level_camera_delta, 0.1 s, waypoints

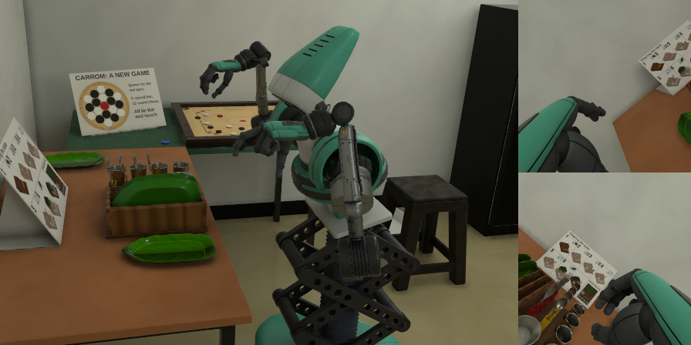R -143 461 1913, -42 89 -18, -81 -46 -37, 18, tips 15 30 125, 24 63 125, 6 63 125, -10 41 66, -22 39 60. L 17 466 1274, -48 88 -3, 88 48 8, 96, tips 14 12 123, 23 -103 125, 6 -104 125, -10 -40 66, -21 -39 59. Base. Camera 816, 2 36 93, 100 -4 0

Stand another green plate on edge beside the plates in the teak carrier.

R499500499500499500501t500499500i500500500m500500500r500500499l500500500 L485495505500500500488t501491501i501509500m500511500r500500500l500500500 B500500500
